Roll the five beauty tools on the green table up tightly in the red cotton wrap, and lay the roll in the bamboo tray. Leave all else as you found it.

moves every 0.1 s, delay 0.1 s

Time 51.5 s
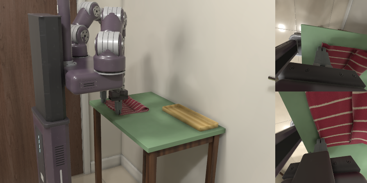C517 R475649632500600500589500545002e474522622 L449649679500600500589500546002e455522689

R508462502 L509461503
R513458505 L514456505
R519459509 L520457509
R523464511 L525462512
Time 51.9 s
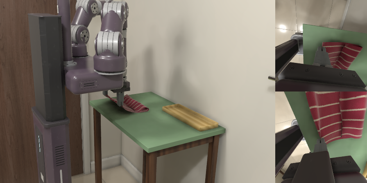C517 R479636634500600500589500545002e477510617 L453635680500600501589500545002e455507683

R522474510 L523474511
R517484508 L518484509
R513490506 L514489508
R512491505 L513489507
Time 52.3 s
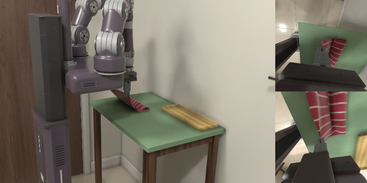C517 R488625638500600500589500545002e482502613 L462624685500600500589500545002e457497678

R513490506 L514489506500500500500
R519490509 L520490508
R529490514 L531490514
R538494519 L540493520
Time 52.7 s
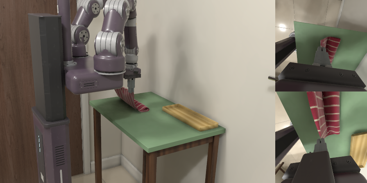C517 R494621641500600500589500545002e486500612 L468620688500600500589500545002e460494677

R542500521 L543499521
R541509521 L542507521
R538516520 L540514520
R534524517 L537522518
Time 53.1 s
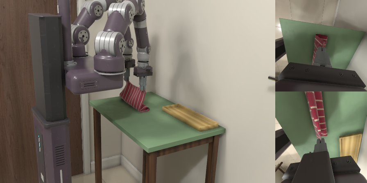C517 R510621650499600499589501545002e495506613 L485620697499600499589501545002e467498677

R529531514 L532530515
R522537511 L525537512
R514542507 L517542508
R506540503 L508540503
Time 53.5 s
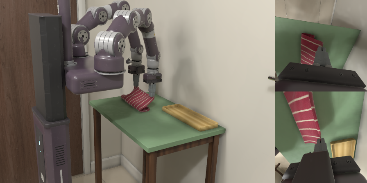C517 R523634656499600499589501545002e503521618 L499632704499600499589501545002e475513681

R500533499 L500533499
R497521498 L497522498
R497509498 L498510498
R499502499500500500522 L499502499501500500522
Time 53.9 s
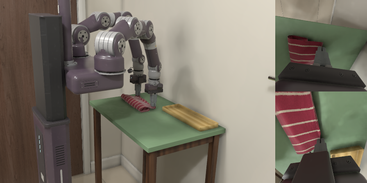C517 R524648657500600500589500545002e505533620 L501646705500600500589500545002e478526683

R499500498500500500500
hold
hold
R499492499 L498491498
